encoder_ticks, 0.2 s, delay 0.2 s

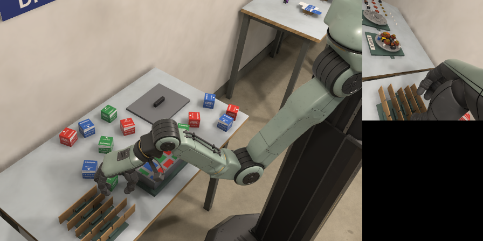R joints 21 25 108 -11 -95 11, 645 -242 242, 2 -3 -100, 80 -60 4, 38, tips 20 27 149, 30 84 150, 8 85 150, -13 48 80. Torso joints 699. Base. Camera 987 362 1189, -50 -53 -69, -78 62 9
2290,2334,3275,1926,968,2174,38,20,27,149,30,84,150,8,85,150,-13,48,80,699,0,0,2048

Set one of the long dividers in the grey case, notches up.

2252,2309,3218,1809,1023,2340,30,20,32,148,31,81,150,8,81,149,-13,49,78,699,0,0,2048
